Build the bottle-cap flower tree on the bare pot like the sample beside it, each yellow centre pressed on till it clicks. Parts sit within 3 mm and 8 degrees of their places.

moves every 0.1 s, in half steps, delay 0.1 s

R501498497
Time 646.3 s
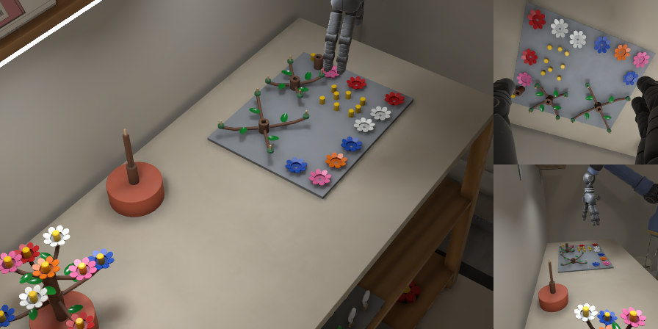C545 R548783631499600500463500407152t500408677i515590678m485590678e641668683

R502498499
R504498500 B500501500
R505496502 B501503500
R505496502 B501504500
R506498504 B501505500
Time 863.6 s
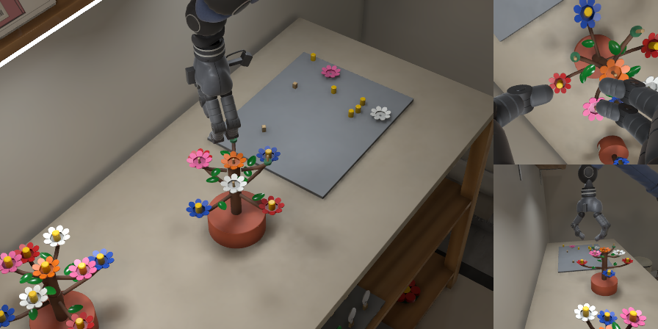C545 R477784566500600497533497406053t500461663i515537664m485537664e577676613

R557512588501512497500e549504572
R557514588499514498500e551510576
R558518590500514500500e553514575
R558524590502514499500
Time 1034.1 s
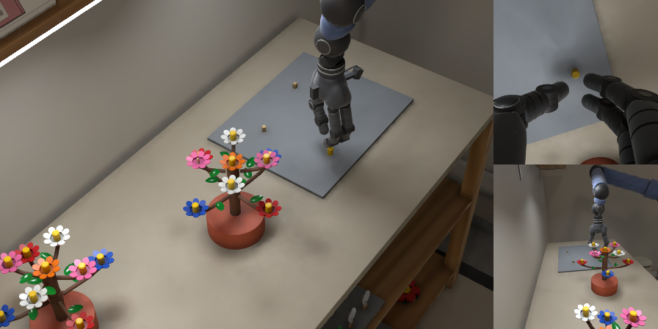C545 R538827602501600498547498412017t500480677i515519678m485519678e615702668

R501502497
R499504498
R498504496
R500504496
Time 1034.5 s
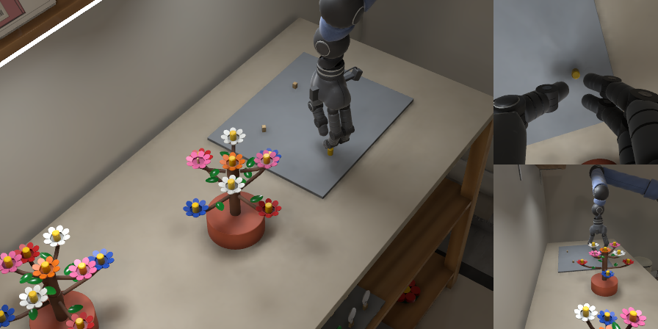C545 R538828602501600498548498412017t500480677i515519678m485519678e615703668

R501504497
R501504497
R501502497
R501502497
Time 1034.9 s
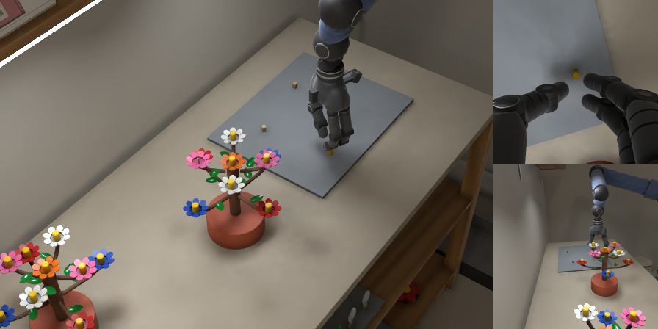C545 R538830601501600498548498412017t500480677i515519678m485519678e614704667

R501502497
hold
R501500497
hold
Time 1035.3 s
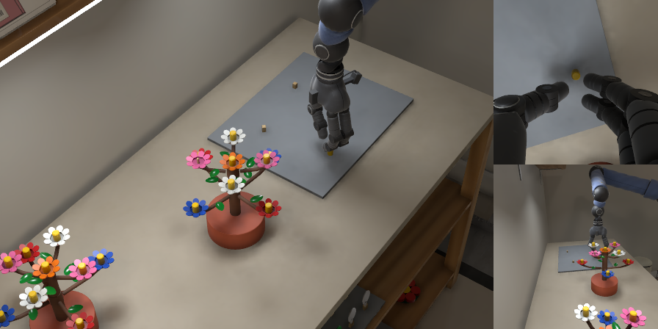C545 R538830601501600498548498412017t500480677i515519678m485519678e614704668

hold
R502508499
R504518498
R504524498
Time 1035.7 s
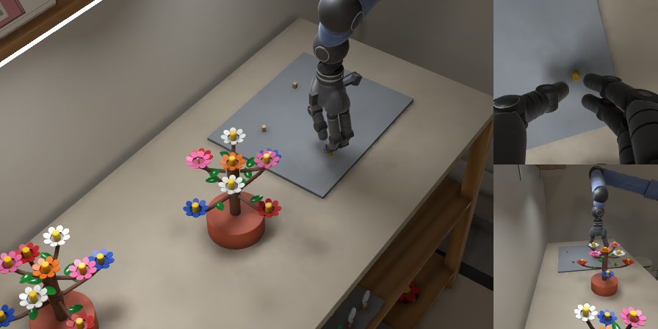C545 R538832601501600498548498412017t500480677i515519678m485519678e613705668

R502524499e495514503
R501518497
R501510497
R501506497
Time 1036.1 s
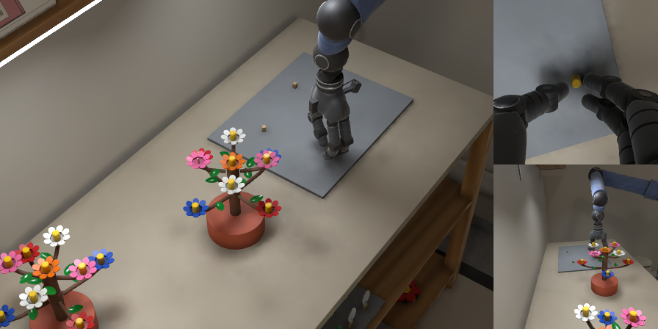C545 R538837602501600498548498412017t500480677i515519678m485519678e612708668

R501504497
R501502497
hold
hold
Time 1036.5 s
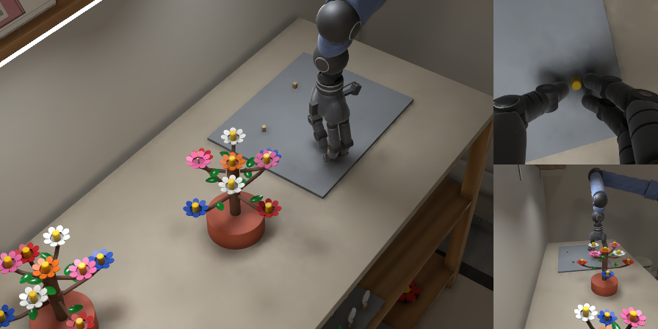C545 R538839602501600498548498412017t500480677i515519678m485519678e611709668

Rt500505500i500495500m500495500
hold
Rt500505500m500495500
Rt500505500i500495500m500494500
Rt500501500i500499500m500495500
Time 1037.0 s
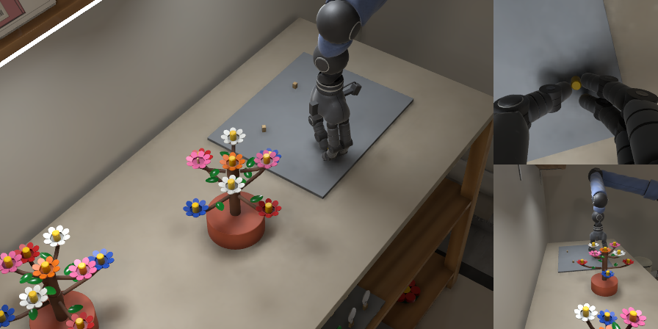C545 R538839602501600498548498412008t500484677i515515678m485515678e611709668

Rm500495500
Rt500502499i500498499m500499499
Rt500504499i500496499m500499499
R501494497
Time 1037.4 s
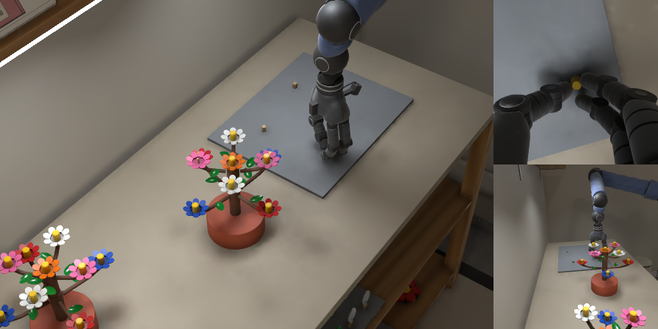C545 R538839602501600498548498412005t500484677i515515678m485510678e611709668

R501488497
R501482497
R502476499
R502474499
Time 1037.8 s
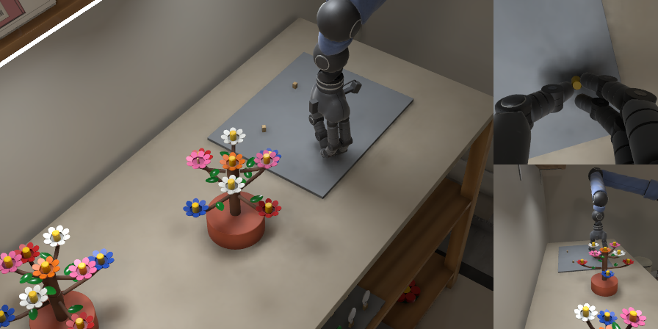C545 R538837601501600498548498412003t500486677i515515679m485510677e612708668

R501474497
R501478497
hold
hold
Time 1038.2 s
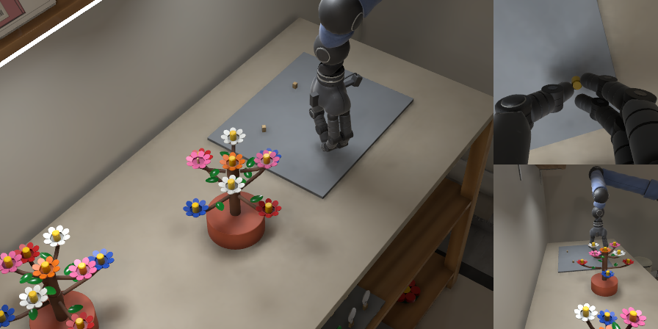C545 R538832602501600498548498412003t500486677i515515679m485510677e614706668

hold
hold
R501482497e506488499
R501464493500498500500
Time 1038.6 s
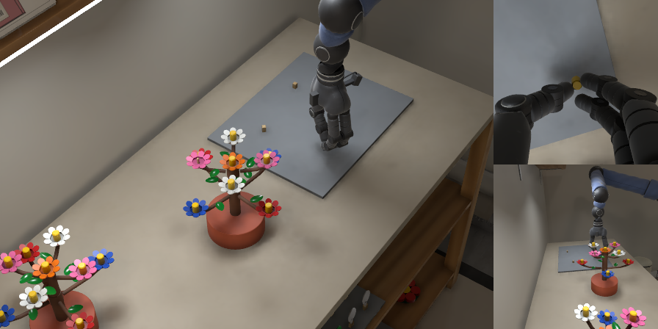C545 R538831602501600498548498412003t500486677i515515679m485510677e614705668

R499444485
R496428473500496500500
R488416459500488500500e490456474
R475414448502482499500e478446462
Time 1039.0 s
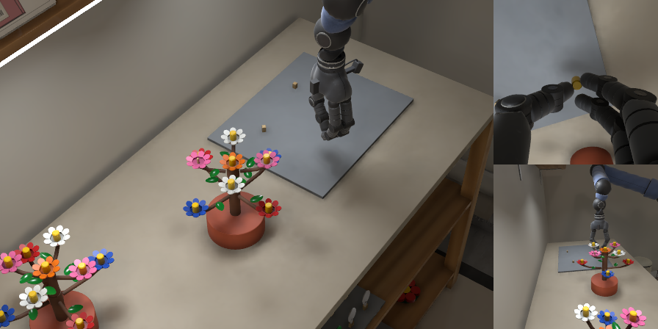C545 R537818598501600498550498414003t500486677i515515679m485510677e615699666

R464420442502480499500e464450451
R453426438500478500500e460456448
R446434437500476500500e454462444
R438438439500476500500e451460437
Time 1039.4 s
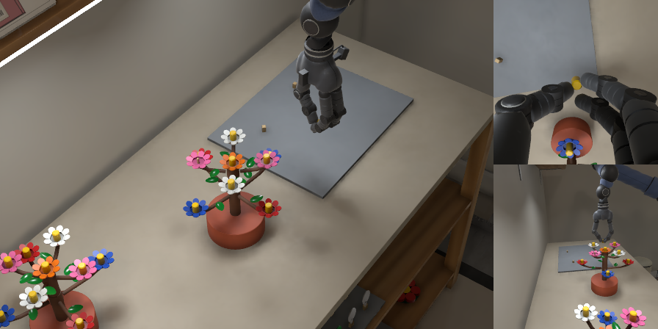C545 R528801585501600499564498423003t500486677i515515679m485510677e608687656

R432446439499478498500e454440420
R428450441500478500500e454442416
R424454441501478502500e450464422
R420458443500478500500e446480424
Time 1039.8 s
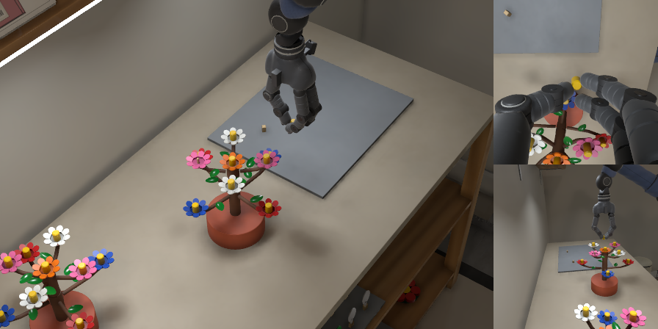C545 R512790572502600499576498435003t500486677i515515679m485510677e597675638

R419466445498476501500e446488424
R415468447499476503500
R415472447501478502500
R412476444501478502500
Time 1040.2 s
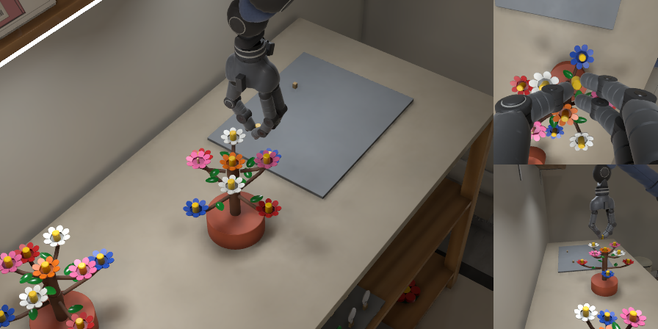C545 R493782561502600499587497450003t500486677i515515679m485510677e585670620

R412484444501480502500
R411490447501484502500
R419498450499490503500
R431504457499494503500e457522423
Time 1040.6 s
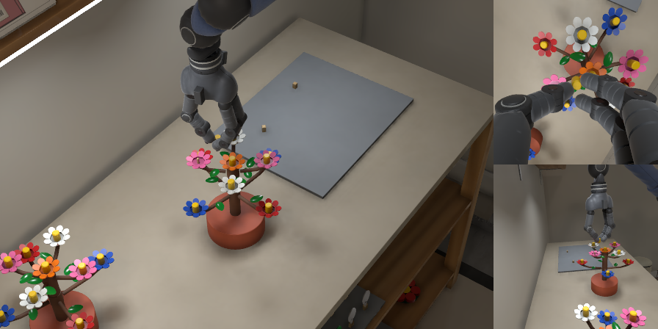C545 R473779549503600499593497463003t500486677i515515679m485510677e572671598

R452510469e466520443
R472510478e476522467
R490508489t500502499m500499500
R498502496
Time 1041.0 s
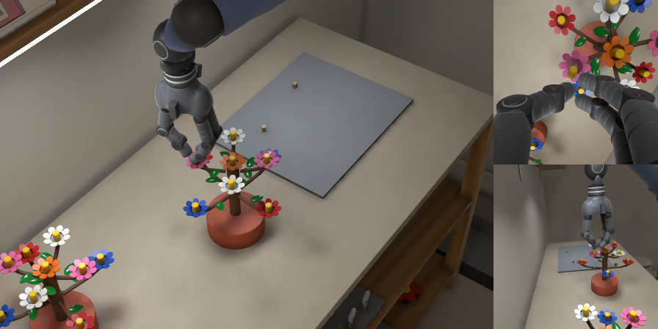C545 R464782543503600499593497464000t500488676i515512678m485510677e565675585

Rt500504500i500496500m500497500
Rt500503501m500497501
Rt500494501i500505501m500507501
R503496501498504501500t500489500i500509500m500511500
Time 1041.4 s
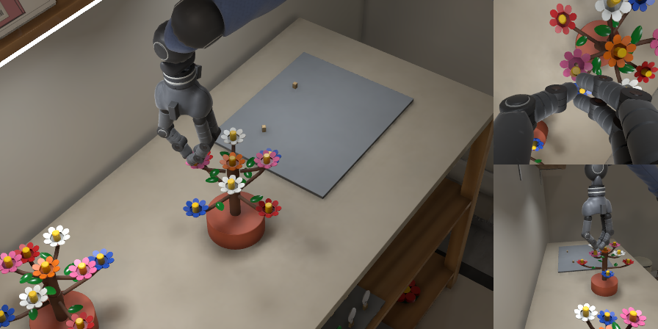C545 R463782543502600499593498464000t500491676i515509678m485507678e565676585

R504494503496510500500t500490500
R505494506491514500500m500506500
R504494505487518501500
R504494505486522502500
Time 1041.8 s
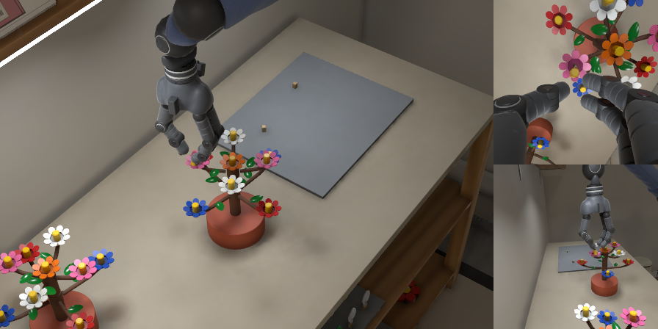C545 R464781545501600494590496457014t500481677i515518678m485518678e566677590

R505496506485522501500
R503494505486520502500
R504496505486520502500
R504496505486522502500
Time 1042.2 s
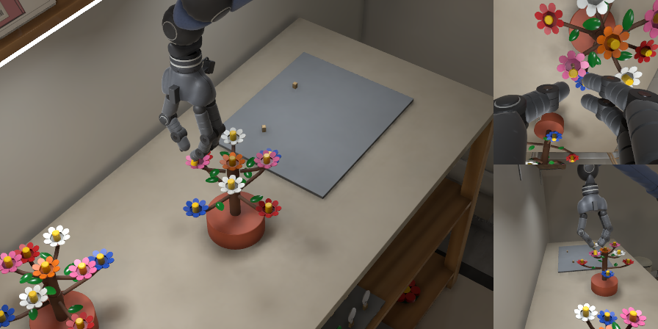C545 R464781546498599483582492443015t500480677i515518678m485518678e568681603

R504496505486522504500
R504496505486520504500
R504496505486520504500
R504496505487520506500
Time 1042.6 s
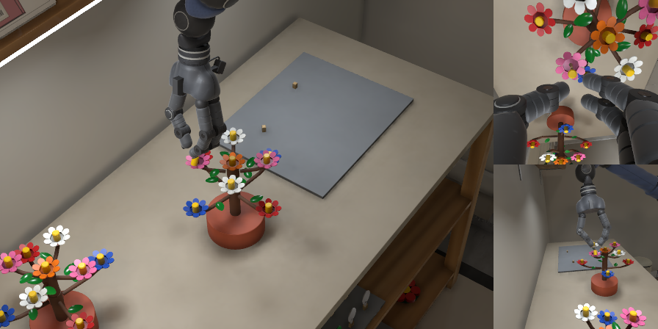C545 R465780547491596474572488432015t500480677i515518678m485518678e572687617

R504498505487518506500
R504498505487520506500
R506498504487520506500
R507500506488520508500
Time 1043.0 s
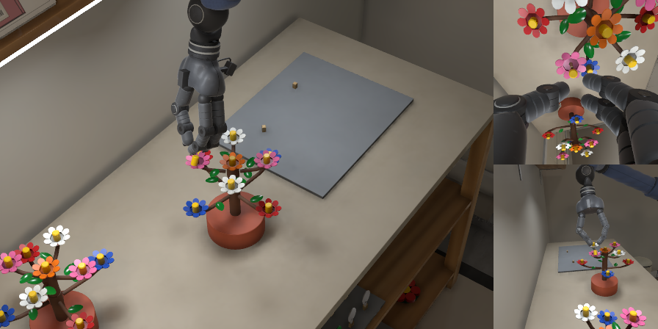C545 R465781549483593467561484423015t500480677i515518678m485518678e576693629

R504498505488518508500e524528546
R504498505492514506500
R504498503495510504500
R504500500496504502500
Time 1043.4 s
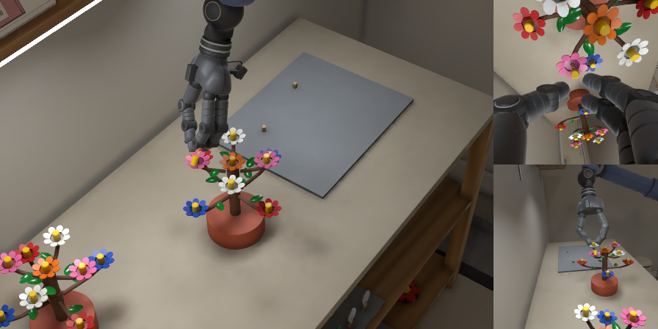C545 R466781550474589463552481417015t500480677i515518678m485518678e582698639

R502498499
hold
hold
R499510494
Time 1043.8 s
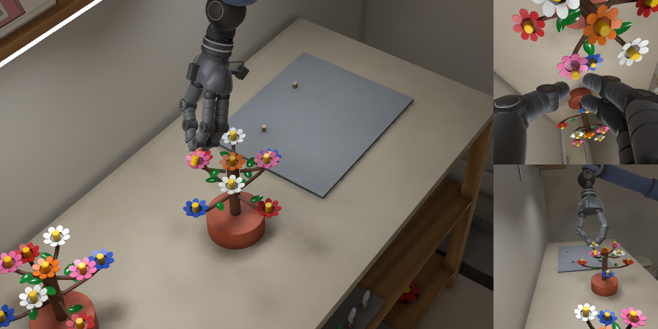C545 R466781551473589463551480417015t500480677i515518678m485518678e583700641

R498522490
R495526489498500501500
R495522489
R496516491
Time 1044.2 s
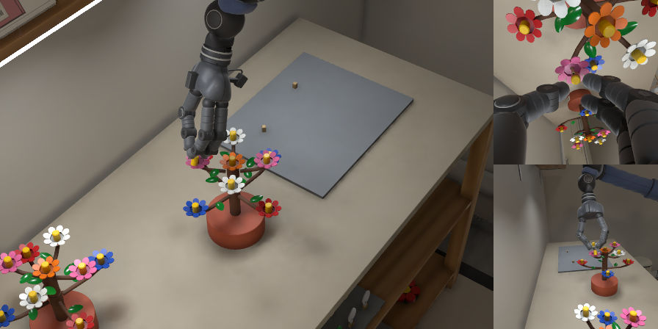C545 R465786549473588462552480417015t500480677i515518678m485518678e581702641

R498508492
R499506494
R499504494
R500502496
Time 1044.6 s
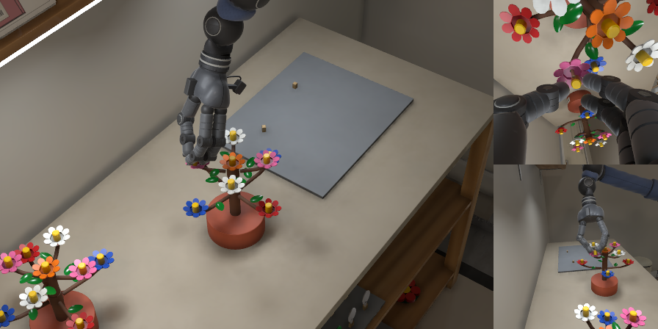C545 R464788548473588462552480417015t500480677i515518678m485518678e580705640

hold
Rt500504500i500496500m500496500
Rt500505500i500495500m500495500
Rt500505500
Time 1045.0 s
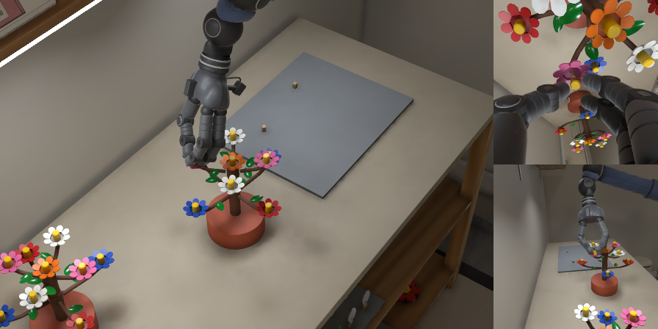C545 R464789548473588462552480417012t500482677i515517678m485517678e580705640

Rt500505500i500495500m500495500
Rt500499500i500500499m500495500
Rt500499500m500495500
Rm500495500
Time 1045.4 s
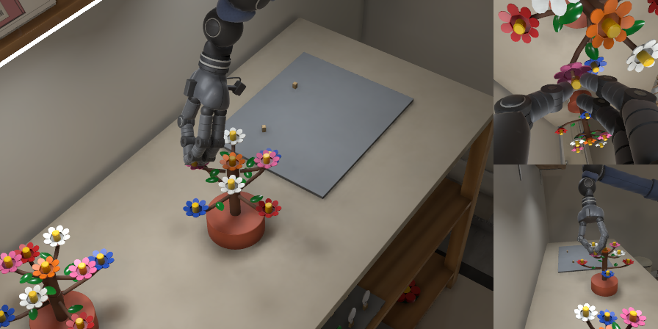C545 R464789548473588462552480417006t500484677i515515678m485511678e580705640

Rt500505498i500497499m500499499
Ri500496500
R501492497t500505499
R501488497t500503500
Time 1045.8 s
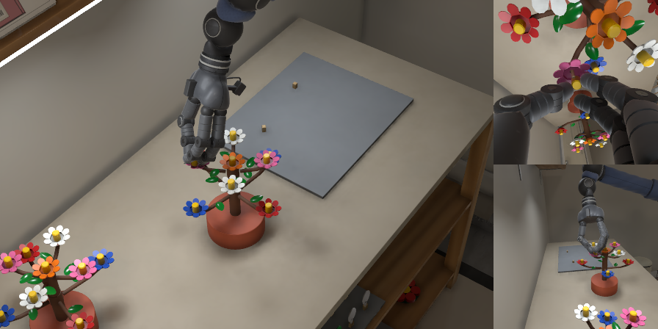C545 R464788548473588462552480417003t500486676i515515678m485509677e580705640

R502482499t500502500m500501500
R502480499
R502474499
R504472498
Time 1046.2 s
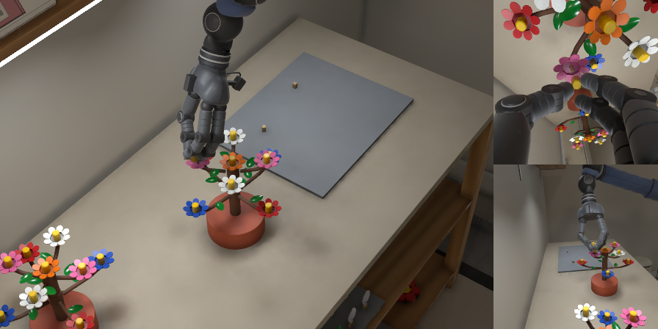C545 R464785548473588462552480417003t500486677i515515679m485509677e580703640

R504480498
hold
hold
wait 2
R499496494504496498500
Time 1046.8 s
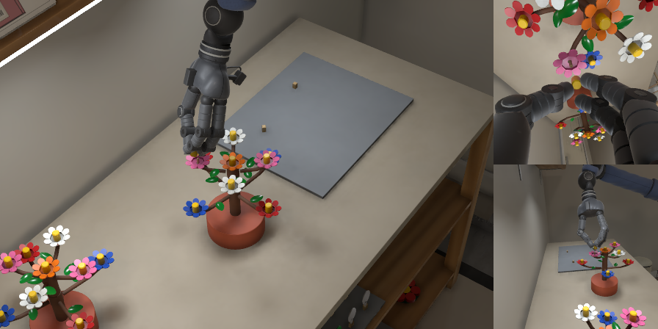C545 R464782548473588462552480417003t500486677i515515679m485510677e581702640

R498496492505492497500
R499496489508488494500
R500498491510484493500
R498498492513480494500e476470449
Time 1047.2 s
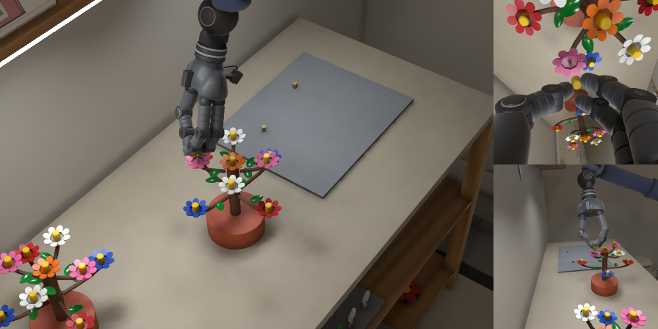C545 R464782548477590463556481419003t500486677i515515679m485510677e579699635

R498496492513480494500e476466445
R501496493513480494500
R500498491514480493500
R500498491514480493500
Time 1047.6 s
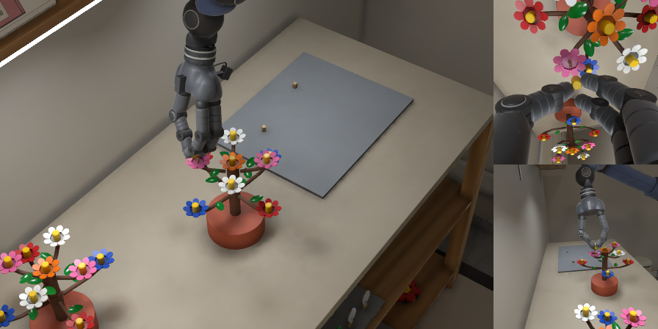C545 R464782547486594469567485427003t500486677i515515679m485510677e574692625

R498498492514480496500
R498498492514480496500
R500498491515480495500
R502498490516480497500
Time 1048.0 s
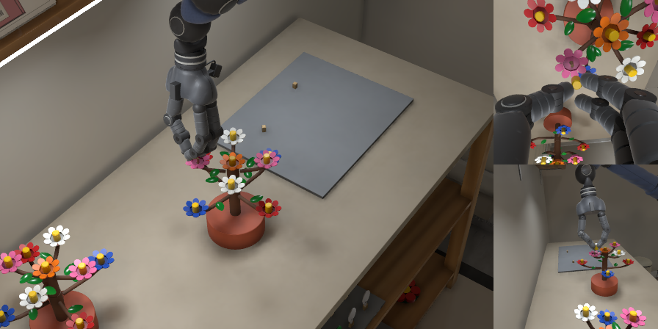C545 R464782546495597477577489437003t500486677i515515679m485510677e570686612

R502498490515478499500
R500500491514478498500
R498500492516480497500
R499500489515480499500
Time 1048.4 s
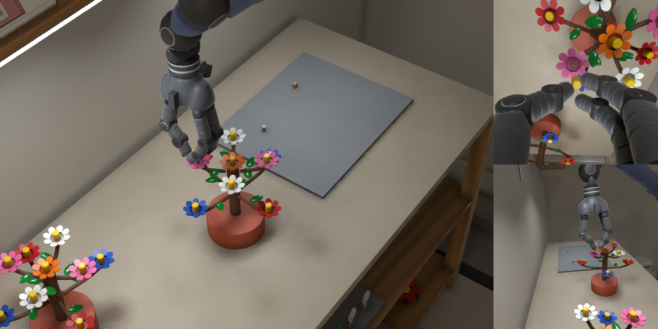C545 R464782544500599487586493450003t500486677i515515679m485510677e566681599

R502500490515480499500
R503498492513484500500
R501500493509490500500
hold
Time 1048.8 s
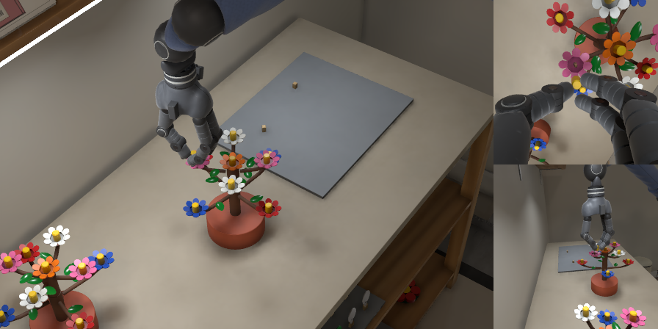C545 R464783543502600498592498462003t500486677i515515679m485510677e565677587

hold
hold
hold
R505498506
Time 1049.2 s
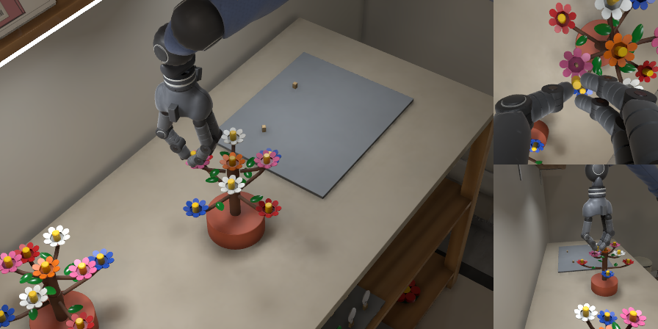C545 R463783543502600499593498463003t500486677i515515679m485510677e564676585

R509502515
R510508517
R508512512
R504512505
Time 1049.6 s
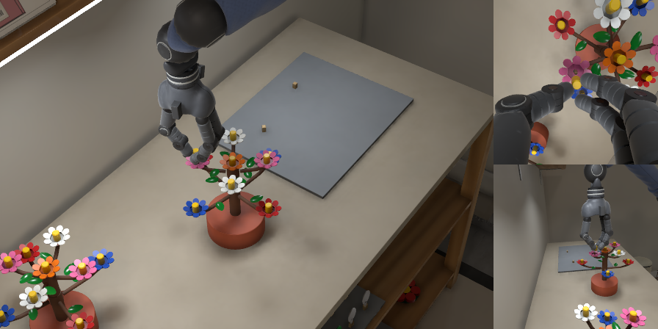C545 R465784546502600499593498463003t500486677i515515679m485510677e565677589

R502508499
R501506497
R502504499
R502504499
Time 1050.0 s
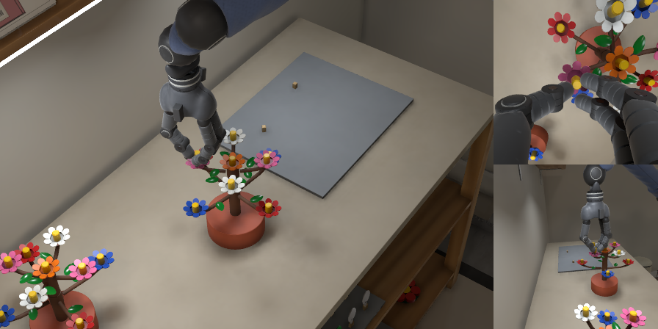C545 R465787547502600499593498463003t500486677i515515679m485510677e565678590

R503504496
R503502496
hold
R501498497
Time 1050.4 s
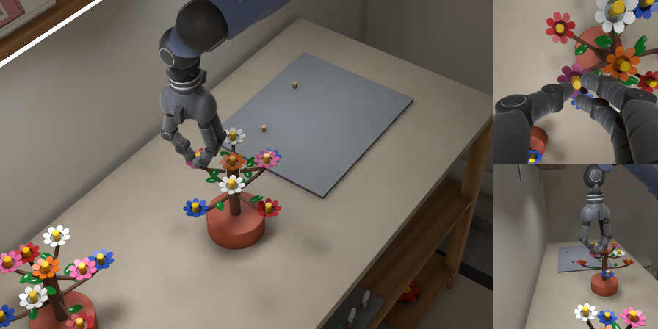C545 R465788547502600499593498463003t500486677i515515679m485510677e565678591

hold
Rt500501499
Rt500501500i500499500
Rt500499500i500501500m500501500
Rt500498500i500503500m500503500
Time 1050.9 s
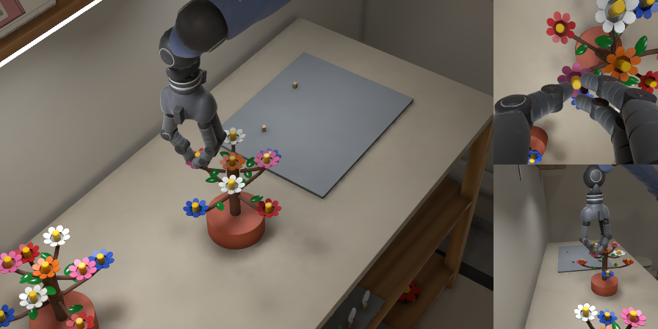C545 R465788547502600499593498463004t500486677i515515679m485510677e565679591

Rt500497500i500504500m500504500
Rt500496500i500504500m500505500
Ri500502500
Ri500499500m500504501
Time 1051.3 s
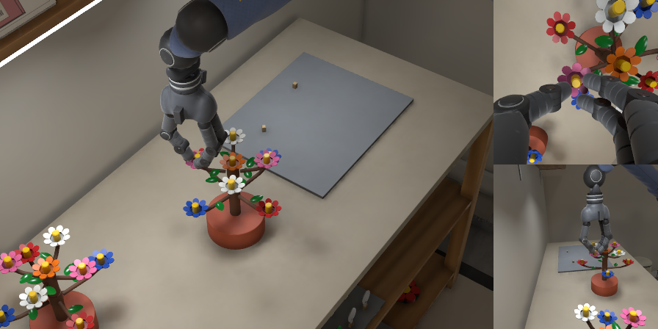C545 R465788547502600499593498463010t500483677i515519679m485513677e565679591

Ri500498499
hold
hold
R505486497501500502500m500501500
R510476498502500504500
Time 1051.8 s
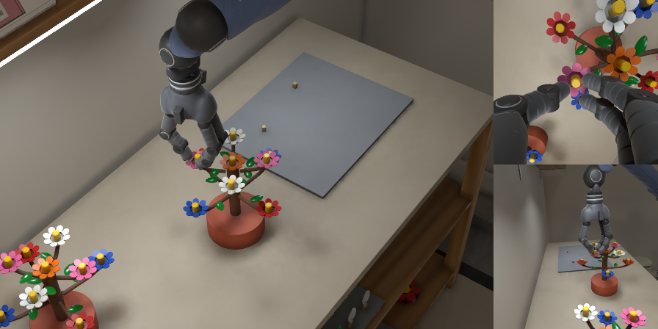C545 R465788547502600499593498463013t500481677i515518678m485517678e565679591

R523478498502500504500
R532490498502500504500e517486523
R525502497
R512508497
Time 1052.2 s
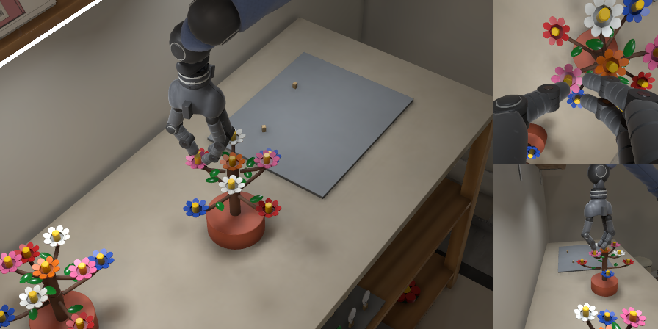C545 R469785547499600500593501463014t500481677i515517678m485517678e569675594

R505514496
R501512497
R504512498
R505516497
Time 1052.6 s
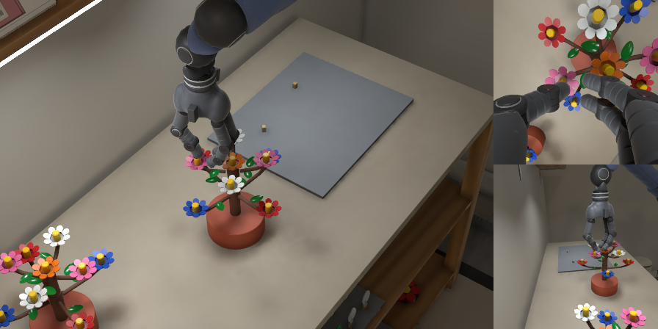C545 R471787547499600501593502463013t500481677i515517678m485517678e569675596

R505520497
R504524498
R504526498
R505524497t500500501
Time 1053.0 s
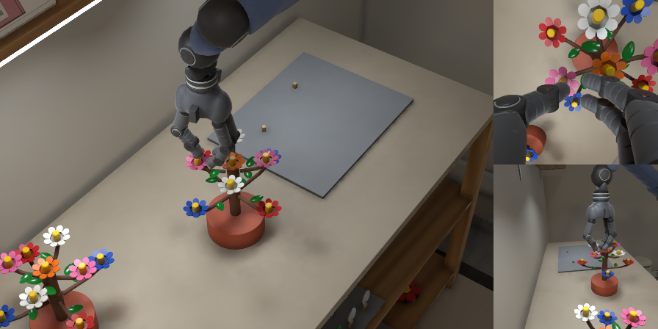C545 R471787547497600501593503463013t500481676i515517678m485517678e569675597

hold
hold
hold
hold
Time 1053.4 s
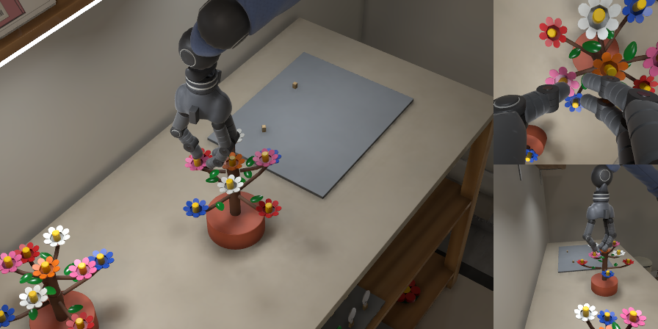C545 R470788547497600501593504463014t500481676i515517678m485517678e569676597

R505510497
R505498497t500501502
R504482498
R502466499t500501501
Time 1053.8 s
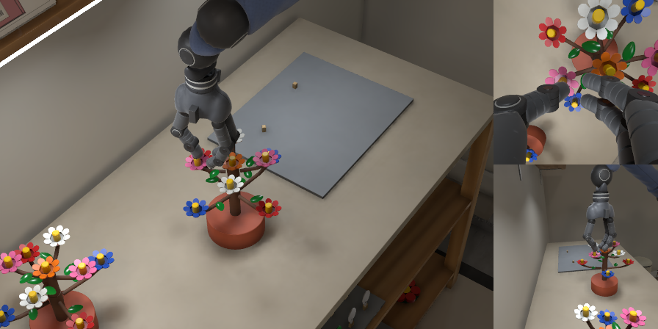C545 R471787547498600501593502464014t500481677i515517678m485517678e569675597

R501462497
R502468495t500500499
R503484496
hold
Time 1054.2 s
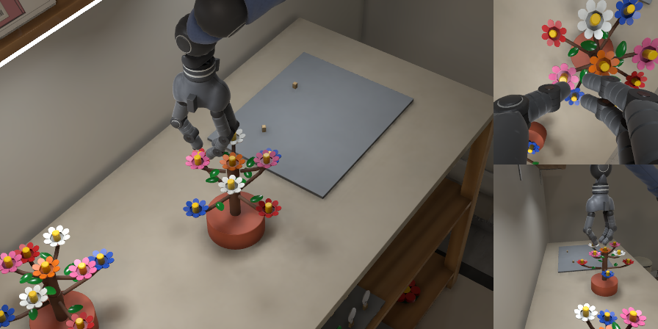C545 R471780547499600500593501463013t500482677i515517678m485517678e570672595

hold
R501498497
R500498496
R496498491500504500500
